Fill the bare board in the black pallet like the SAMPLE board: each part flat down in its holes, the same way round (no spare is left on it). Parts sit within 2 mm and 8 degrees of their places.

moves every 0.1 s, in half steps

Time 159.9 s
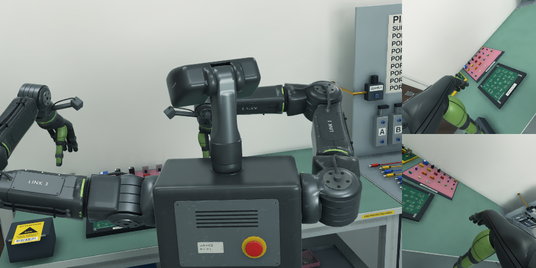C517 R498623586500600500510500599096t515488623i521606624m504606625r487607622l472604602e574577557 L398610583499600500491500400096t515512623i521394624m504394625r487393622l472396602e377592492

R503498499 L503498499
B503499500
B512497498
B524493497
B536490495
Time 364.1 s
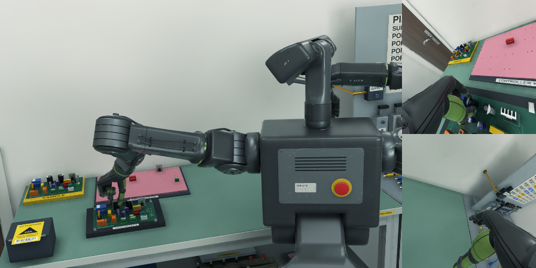C517 R594622655500600500540499591096t515488623i521606624m504606625r487607622l472604602e659579609 L419667626496600504582506444007t515468625i515436626m506456569r490459561l479460555e442585541

L502502499
L503502500t499495498i501507498l500500499
L503502500
L502502499
hold
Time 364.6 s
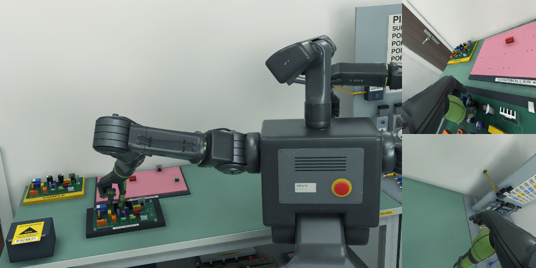C517 R594622655500600500540499591096t515488623i521606624m504606625r487607622l472604602e659579609 L419669626496600504582506443008t514469625i515437626m506456569r490459560l478460555e442586542

hold
Lt501495499i501504499
Lt500498500i500501500
Lt500501500i500499500
Lt500503500i500497500
Lt500505500i500495500
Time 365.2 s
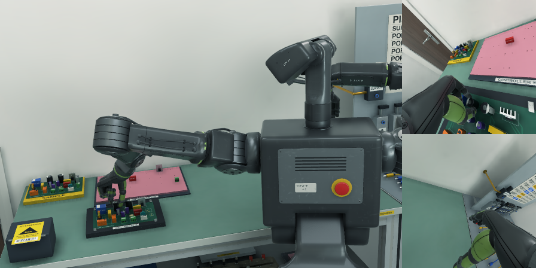C517 R594622655500600500540499591096t515488623i521606624m504606625r487607622l472604602e659579609 L419669626496600504582506444010t514470625i515435626m506456569r490459560l478460555e442586542

Lt500506500i499495500m500500502r500500502l500500502
Lt501504500i500498500r500501503l501501503
Lm500500502r500501504
Lt501500500m500500502l501501502
Lm500500502r500500502l500500502
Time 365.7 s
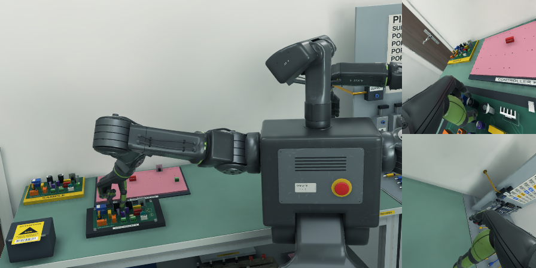C517 R594622655500600500540499591096t515488623i521606624m504606625r487607622l472604602e659579609 L419669626496600504582506444017t515475625i516431626m506456571r490460565l479461558e442586542

L503496500m500500502
L502490499m500500502r500500501
L503480500
L507464505500506500500
L513456513500516500500m500500501
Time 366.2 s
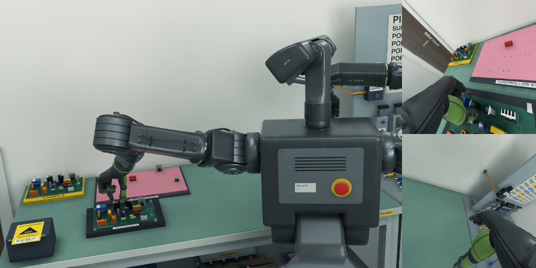C517 R594622655500600500540499591096t515488623i521606624m504606625r487607622l472604602e659579609 L420664626496600504580506441017t515475625i516431626m506456574r490460566l478461559e442584541

L525464528500536500500
L538480544499554498500
L548492556499568498500
L553496563500576500500
L551498559500574500500
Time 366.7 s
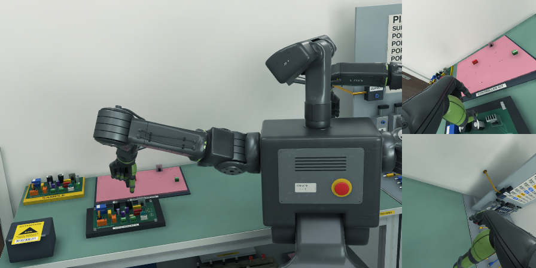C517 R594622655500600500540499591096t515488623i521606624m504606625r487607622l472604602e659579609 L431660640499600504536504407017t515475625i516431626m506456574r490460566l478461559e442581545

L547498555500568500500
L545498556500566500500
L549498558500570500500
L553496560500574500500
L559496563498580501500
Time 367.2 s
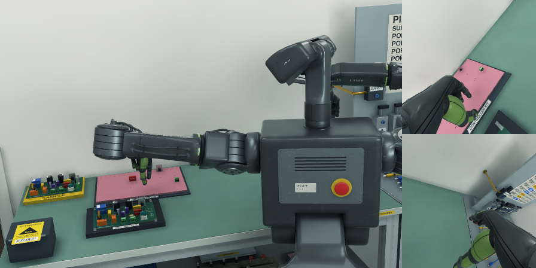C517 R594622655500600501540499591096t515488623i521606624m504606625r487607622l472604602e659579609 L444660655501600502472502404017t515475625i516431626m506456574r490460566l478461559e437594557

L558496566498582501500
L558498566501582502500
L558500566501582502500
L559502563500580503500
L556506560500576503500
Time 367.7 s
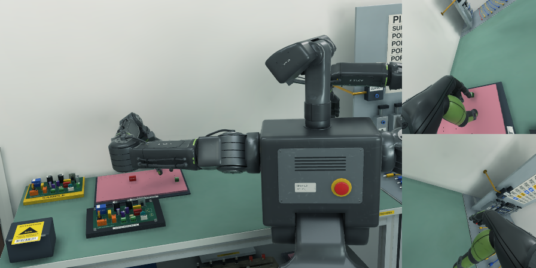C517 R594623655500600500540499591096t515488623i521606624m504606625r487607622l472604602e659579609 L459661674501600501414501449017t515475625i516431626m506456574r490460566l478461559e440614587

L550514552500568503500
L541516541500556503500
L524510524500534503500
L512504508501516502500
L504500499
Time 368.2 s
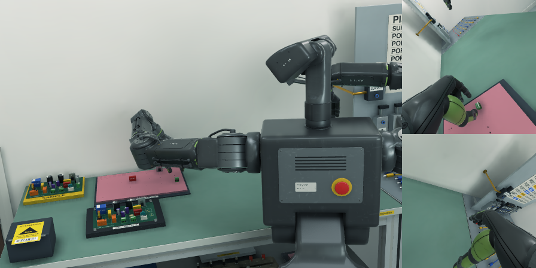C517 R594623655500600500540500591096t515488623i521606624m504606625r487607622l472604602e659579609 L466664682500600501402500482017t515475625i516431626m506456574r490460566l478461559e452620608

hold
hold
L502498499
L502500499t500498500i499502500
L502508499
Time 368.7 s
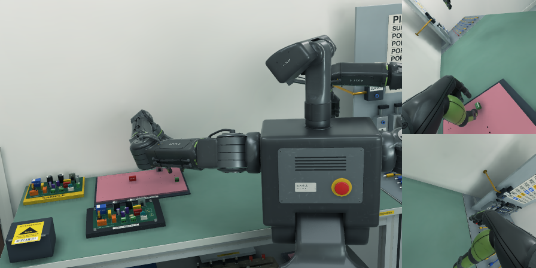C517 R594623655500600500540500591096t515488623i521606624m504606625r487607622l472604602e659579609 L466665682500600501402500482015t515474625i515432626m506456574r490460566l478461559e453621608

L500514497
L500518497
L500518497
L503518497
L503514497
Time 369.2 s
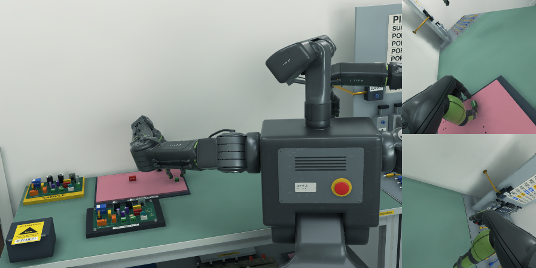C517 R594622655500600500540500591096t515488623i521606624m504606625r487607622l472604602e659579609 L466670682500600500402500482014t515473625i515432626m506456574r490460566l478461559e453622608

L502512499
L500508497
L500506497
hold
L503498497
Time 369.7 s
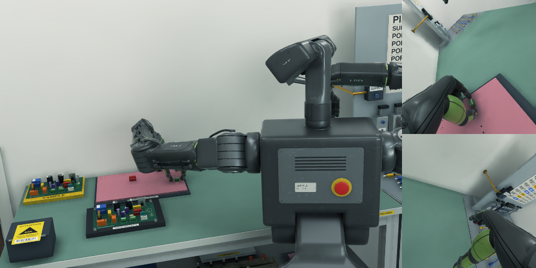C517 R594622655500600500540500591096t515488623i521606624m504606625r487607622l472604602e659579609 L466673682500600501402500482014t515473625i515432626m506456574r490460566l478461559e453624608

hold
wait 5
L502496496
hold
hold
Lt500496500i501506500
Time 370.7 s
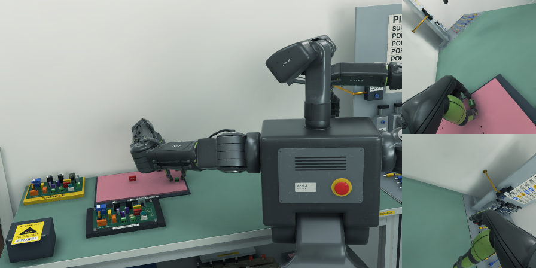C517 R594622655500600500540500591096t515488623i521606624m504606625r487607622l472604602e659579609 L466672682500600501402500482014t515473625i515433626m506456574r490460566l478461559e453623608

Lt500494500i501507500
Li501508500
Lt500495500i501507500
Lt500495500i501507500
Lt500496499i500505498
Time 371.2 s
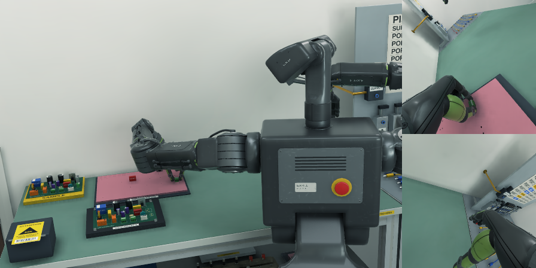C517 R594622655500600500540500591096t515488623i521606624m504606625r487607622l472604602e659579609 L466672682500600501402500482004t515468625i516441627m506456574r490460566l478461559e453623608

Lt500495498i500506497m500500497r500500498l501500498
Lr500500497
L500494497m500500497l501500497
L500484497i501505499m500500497r500499497
L500472497
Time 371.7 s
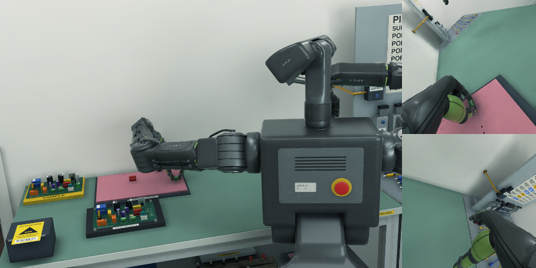C517 R594623655500600500540500591096t515488623i521606624m504606625r487607622l472604602e659579609 L466671682500600500402500482004t515468625i516441626m506456571r490460562l479461556e453623608

L501452494500498500500m500500498l500499499
L500434487500494500500
L492442465500478500500
L485464437500460500500
L478484412500442500500
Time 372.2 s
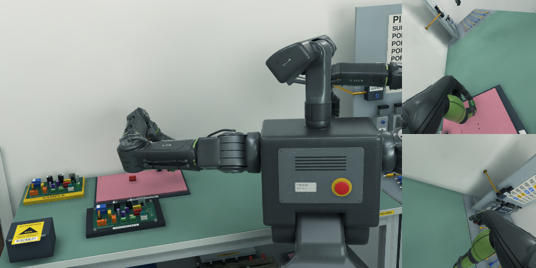C517 R594623655500600500540500591096t515488623i521606624m504606625r487607622l472604602e659579609 L464659672499600501408500462004t515468625i516441626m506456569r490459561l479460555e445618596

L474492395500430500500
L475496386499426498500e463400337
L477496385499424498500
L475498386500424497500
L472500386499424498500
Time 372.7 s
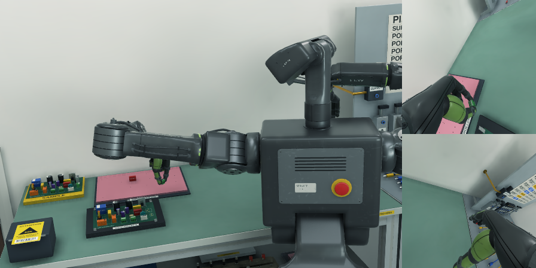C517 R594622655500600500540500591096t515488623i521606624m504606625r487607622l472604602e659579609 L456659643499600500454500411004t515468624i516441626m506456569r490459561l479460555e438593554

L471502387500424500500
L473502390500426500500
L481502415500444500500
L487504446500462500500
L492506465499474498500e539432530
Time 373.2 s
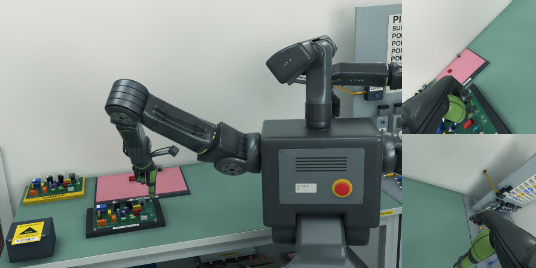C517 R594622654500600501540499591096t515488623i521606624m504606625r487607622l472604602e659579609 L451660620500600500504500400004t515468624i516441626m506456569r490459561l479460555e453564539

L496508467497480497500e523466507
L496506467499480498500e504512463
L496504473501482502500e493536444
L495502481501486502500e491538453
L497502490498492501500t502495499m500500499e493522475
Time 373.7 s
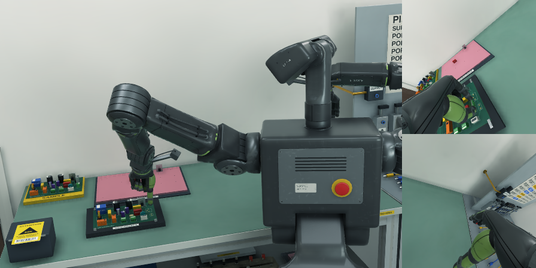C517 R594622654500600501540499591096t515488623i521606624m504606625r487607622l472604602e658579609 L449662613500600500520500402004t515468625i516441626m506456569r490459561l479460555e455565532

Le498508494
hold
hold
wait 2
L503498500
hold
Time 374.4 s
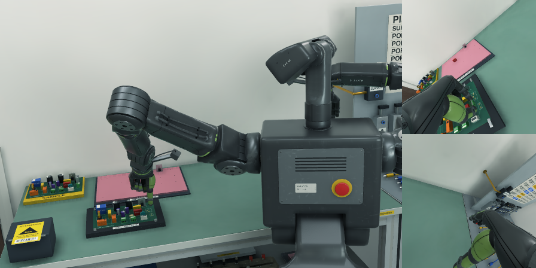C517 R594622655500600501540499591096t515488623i521606624m504606625r487607622l472604602e658579609 L449662613500600499520499402004t516468625i516441626m506456568r490459561l479460555e455566531

hold
L501498502
hold
hold
L503508500501502502500t499495499
L503518500503504503500
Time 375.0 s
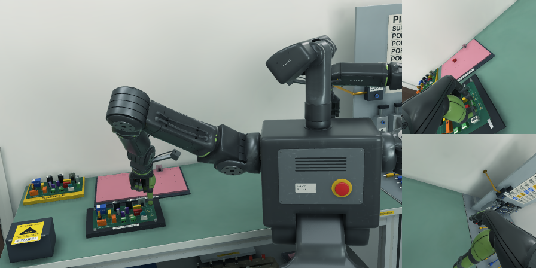C517 R594622655500600500540499591096t515488623i521606624m504606625r487607622l472604602e658579609 L449663614499600499520500402004t516468625i516441626m506456568r490459561l479460555e454568531

L503524500504504502500
L501524502503504503500
L503520500
L503516500
L503510500
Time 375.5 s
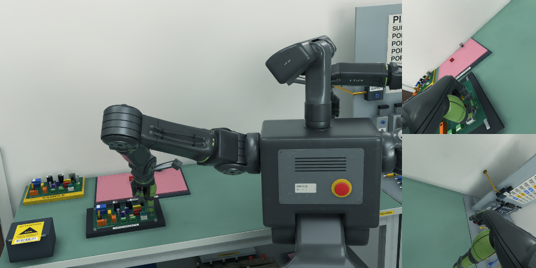C517 R594622655500600500540499591096t515488623i521606624m504606625r487607622l472604602e658579609 L449669614498600501517502401004t515468625i516441626m506456568r490459561l479460555e450577529

L503506500
L502502499
hold
hold
L501498502499492498500
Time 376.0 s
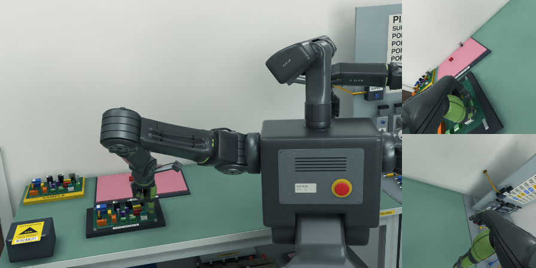C517 R594622655500600500540499591096t515488623i521606624m504606625r487607622l472604602e658579609 L449670614498600501517502401004t515468625i516441626m506456568r490459561l479460555e449578528

L501500502496486498500
L503502500496490498500t501495498
hold
L503502500500498500500
hold
